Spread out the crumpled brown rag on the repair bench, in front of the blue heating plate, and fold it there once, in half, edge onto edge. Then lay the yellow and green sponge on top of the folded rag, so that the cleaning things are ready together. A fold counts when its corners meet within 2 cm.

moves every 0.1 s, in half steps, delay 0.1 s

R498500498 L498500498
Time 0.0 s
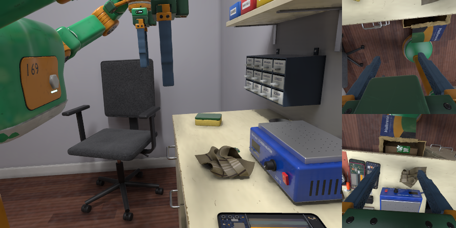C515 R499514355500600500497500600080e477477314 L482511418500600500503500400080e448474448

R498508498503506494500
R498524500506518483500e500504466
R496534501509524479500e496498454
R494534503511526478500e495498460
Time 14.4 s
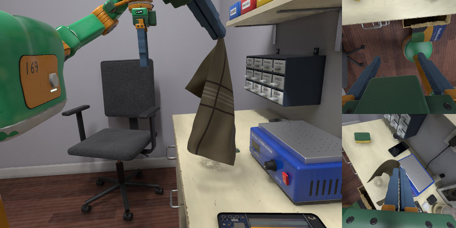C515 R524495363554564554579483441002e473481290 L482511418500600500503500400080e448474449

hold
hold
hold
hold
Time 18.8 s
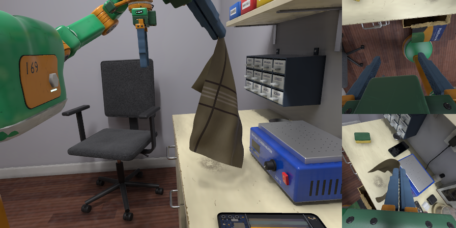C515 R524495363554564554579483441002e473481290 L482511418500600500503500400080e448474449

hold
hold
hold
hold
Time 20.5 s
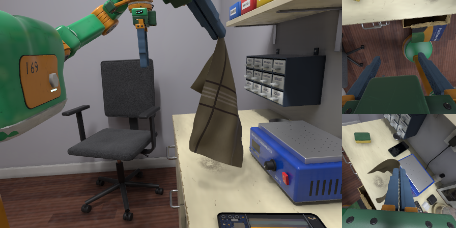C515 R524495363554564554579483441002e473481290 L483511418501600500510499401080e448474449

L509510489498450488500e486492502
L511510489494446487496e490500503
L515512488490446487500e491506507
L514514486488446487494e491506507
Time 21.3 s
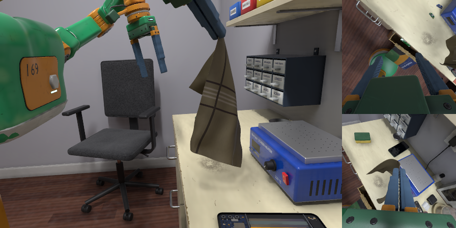C515 R524495363554564554579483441002e473481290 L490518412522597492579477444071e443476452

L513518478467440494500
L515518478463440497495
L515516476460438503500
L515516474456438506494
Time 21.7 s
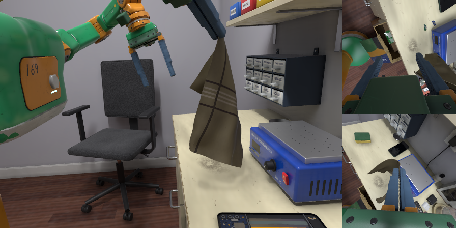C515 R524495363554564554579483441002e473481290 L494522408530593478594467493068e440481455

L513518474453438510500
L511518474452438516500
L511518474449438523500
L510518472447440527496
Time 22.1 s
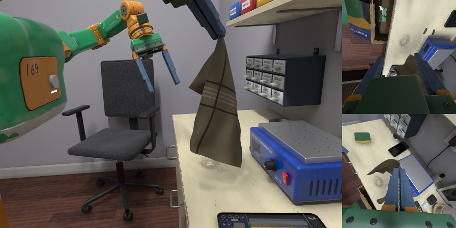C515 R524495363554564554579483441002e473481290 L497526402534585461587487547065e437486457

L510518472446438531500
L509516475446438537497e490508503
L507516473445440543500
L507518473446442547500
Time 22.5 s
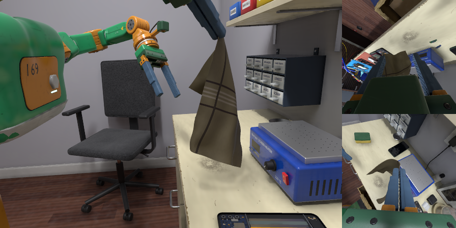C515 R524495363554564554579483441002e473481290 L499530396534575443553535577058e435489458

L505518473448446551500
L505516473448448553496
L505516473449448557500
L503516475451450561500
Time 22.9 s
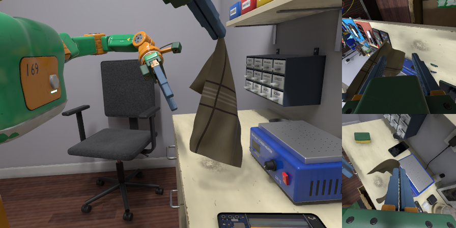C515 R524495363554564554579483441002e473481290 L501534391532562428497576565054e437492458

L503514475454454563500
L501512476454458565496
L501512478456462566500
L501512480458464566500
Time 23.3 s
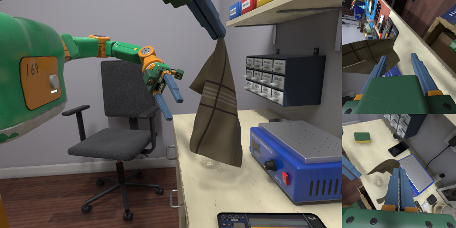C515 R524495363554564554579483441002e473481290 L502538385529550418441577526050e440494457

L501512480462466565500
L499512480464470563497
L500510482466472563500
L500508484468476563500
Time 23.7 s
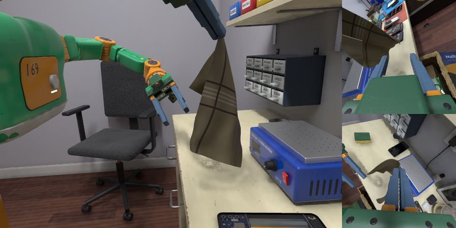C515 R524495363554564554579483441002e473481290 L502540381527539412409540489047e444496455

L500508486472478560500e523504491
L500508486475480554500e519502491
L499504492486488532500
L497500496495498511503
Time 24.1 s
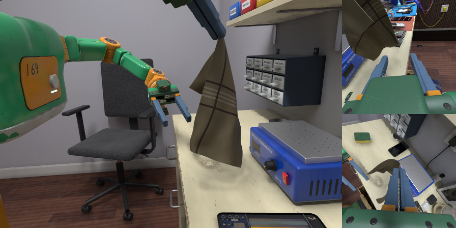C515 R524495363554564554579483441002e473481290 L503542379526532409404500472047e447497454

L498500498500500500500
L498500498502500498496
hold
hold
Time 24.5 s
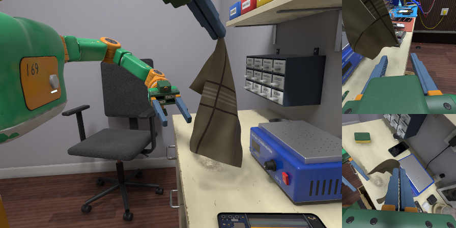C515 R524495363554564554579483441002e473481290 L503541379526532409404500472046e447497454

L498500500500500500500
hold
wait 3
L497498496
L496498497
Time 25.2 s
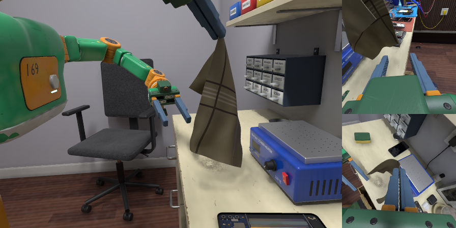C515 R524495363554564554579483441002e473481290 L503542379526532409404500472046e447497454

hold
hold
hold
L506502467498504500500
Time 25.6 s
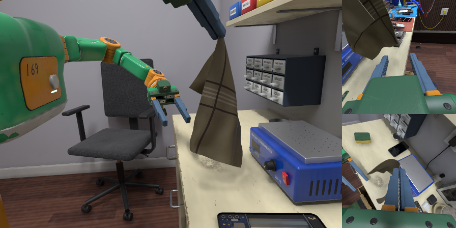C515 R524495363554564554579483441002e473481290 L502541379526532409404500472046e447497454

L514504438498506498500
L517506429498506498500
L515508429498502498503
L512512438500500500500
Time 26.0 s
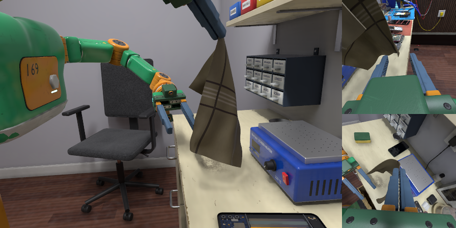C515 R524496363554565554579483441002e473481290 L506543364522530407403500477049e457500447

L509516448500500500493
L509514459
L506512467500498500489
L503508479
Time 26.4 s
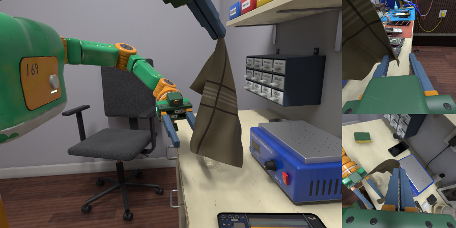C515 R524495363554564554579483441002e473481290 L508546354522530407403499477031e463504442

L501502490
hold
L498500498
hold
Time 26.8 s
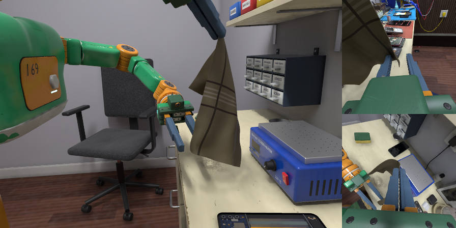C515 R524495363554564554579483441002e473481290 L509547353522530407403499476031e463504441

L498500498500500500477
hold
hold
hold
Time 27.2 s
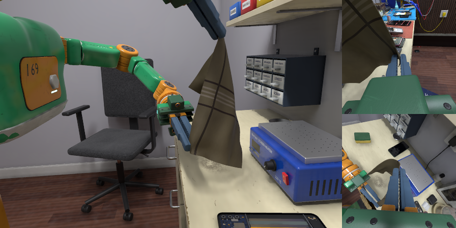C515 R524495363554564554579483441002e473481290 L509547353522530407403499476006e463504441

L498498500502500498495
hold
L498500500500500500500
hold
